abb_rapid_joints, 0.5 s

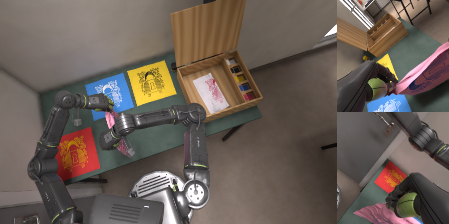R joints 80 24 -65 115 91 -76 -3, 345 43 243, 2 -1 -100, -3 100 -1, 0, tips 16 41 124, 22 49 125, 6 49 126, -12 47 122, -28 49 109. L joints 78 23 -60 72 97 -83 -44, 536 43 213, -1 0 -100, 1 100 0, 0, tips 15 -58 121, 22 -66 126, 3 -62 124, -13 -59 121, -27 -60 109. Torso joints 413. Base. Camera 100 -162 1194, 32 -8 -95, -33 -94 -3
T_ROB_R: MoveAbsJ [79.7,23.6,-64.9,115.3,90.5,-76.2,-2.8], vmax, fine, tool0;
T_ROB_R: g_MoveTo 0.0;
T_ROB_R: Set_thumb [16.2,41.0,124.5];
T_ROB_R: Set_index [22.0,49.2,125.3];
T_ROB_R: Set_middle [5.9,48.6,126.4];
T_ROB_R: Set_ring [-12.1,47.1,122.0];
T_ROB_R: Set_little [-27.7,49.0,109.4];
T_ROB_L: MoveAbsJ [78.0,22.6,-60.5,72.4,97.3,-83.1,-43.7], vmax, fine, tool0;
T_ROB_L: g_MoveTo 0.0;
T_ROB_L: Set_thumb [14.9,-57.6,120.9];
T_ROB_L: Set_index [22.3,-66.4,126.2];
T_ROB_L: Set_middle [3.2,-62.1,124.3];
T_ROB_L: Set_ring [-12.9,-58.5,121.1];
T_ROB_L: Set_little [-27.5,-60.3,109.1];
Set_torso [412.8];
Set_base [0.0,0.0,0.0];

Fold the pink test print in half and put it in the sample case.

T_ROB_R: MoveAbsJ [84.2,26.0,-59.6,114.7,98.1,-80.9,-3.3], vmax, fine, tool0;
T_ROB_R: Set_thumb [20.0,75.1,106.0];
T_ROB_R: Set_index [18.5,29.4,115.0];
T_ROB_R: Set_middle [5.5,36.5,119.8];
T_ROB_R: Set_ring [-12.1,47.2,122.0];
T_ROB_R: Set_little [-28.0,49.0,109.3];
T_ROB_L: MoveAbsJ [83.3,17.9,-59.3,68.3,97.9,-86.2,-40.7], vmax, fine, tool0;
T_ROB_L: Set_thumb [19.0,-81.6,106.6];
T_ROB_L: Set_index [19.6,-44.8,118.7];
T_ROB_L: Set_middle [4.5,-55.4,121.8];
T_ROB_L: Set_ring [-12.9,-59.1,121.2];
T_ROB_L: Set_little [-27.3,-60.7,109.1];
